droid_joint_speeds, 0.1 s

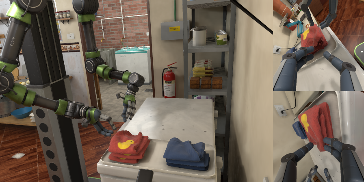R joints -45 -36 95 -113 -57 -44, 353 -174 103, 77 1 -64, -63 17 -75, 26, tips 0 -22 145, 12 21 146, -12 21 147. L joints -18 -5 90 31 -96 -34, 387 -44 110, 15 -82 -56, -71 31 -64, 25, tips 0 22 145, 12 -20 147, -12 -20 146. Torso joints 838. Base. Camera 808 -1018 598, -32 90 -30, 95 31 -9

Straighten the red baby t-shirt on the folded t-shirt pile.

[-0.59, -0.13, 0.19, 0.41, -0.47, -0.23, 0.79, 0.000, 0.000, 0.000, 0.000, 0.000, 0.000, 0.000, 0.000, 0.000, 0.00, 0.00, 0.00, 0.00, 0.00, 0.00, 0.80, 0.000, 0.000, 0.000, 0.000, 0.000, 0.000, 0.000, 0.000, 0.000, 0.000, 0.000, 0.000, 0.00]
